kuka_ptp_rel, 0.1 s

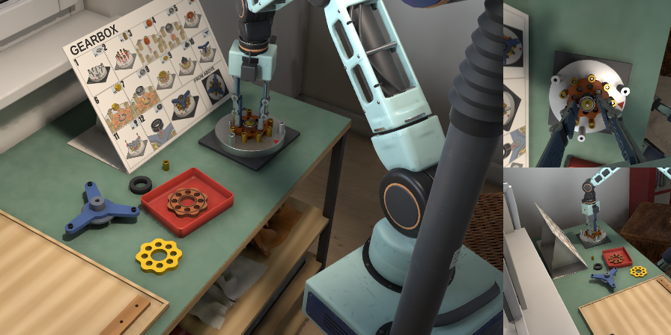R joints 4 42 -10 86 9 53 32, 581 -109 66, 0 1 -100, -77 -64 0, 40. Torso joints 271. Base. Camera -346 660 903, 59 -50 -63, -62 -78 4

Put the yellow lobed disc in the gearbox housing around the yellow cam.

PTP_REL {A1 -0.29, A2 -0.76, A3 -0.11, A4 -0.05, A5 -0.15, A6 0.83, A7 0.30}
GRIP(80.0)
